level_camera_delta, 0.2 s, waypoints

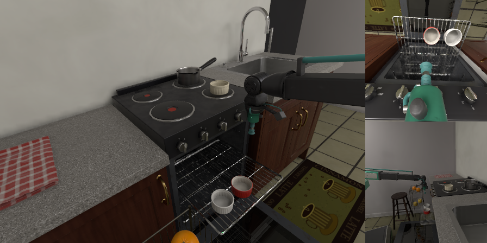R 229 410 595, 0 100 0, -60 0 -80, 40. Camera 1266, -4 50 87, 100 8 0

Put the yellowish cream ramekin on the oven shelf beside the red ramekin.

R503448517500500500500
